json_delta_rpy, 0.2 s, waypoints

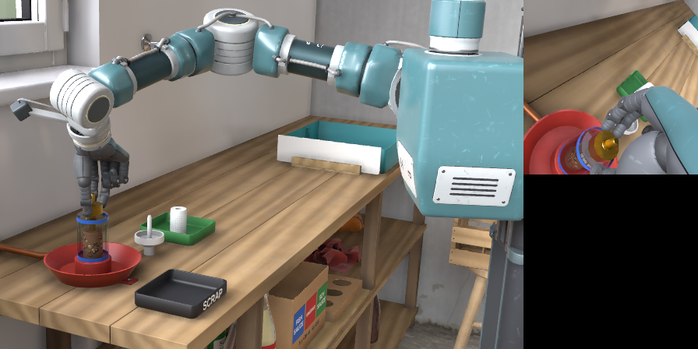R 603 -119 127, 2 -1 -100, -6 -100 0, 37, tips 15 21 124, 24 72 125, 6 73 125, -10 40 66, -21 39 59. Base. Camera 306 1106 502, 1 -97 -25, -100 -2 4

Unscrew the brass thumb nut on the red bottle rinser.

{"arm": {"position": {"x": -0.2, "y": 0.2, "z": -0.8}, "rotation": {"roll": 0.3, "pitch": 0.5, "yaw": -12.5}, "grip": 0.28, "thumb": {"thumb_x": 0.0, "thumb_y": 4.0, "thumb_z": 0.0}, "index": {"index_x": 0.0, "index_y": -4.0, "index_z": 0.0}, "middle": {"middle_x": 0.0, "middle_y": -4.0, "middle_z": 0.0}, "ring": {"ring_x": -0.1, "ring_y": -0.1, "ring_z": -0.8}, "little": {"little_x": 0.3, "little_y": 0.0, "little_z": 0.1}}, "base": {"forward": 0.0, "left": 0.1, "turn_left": 0.0}}
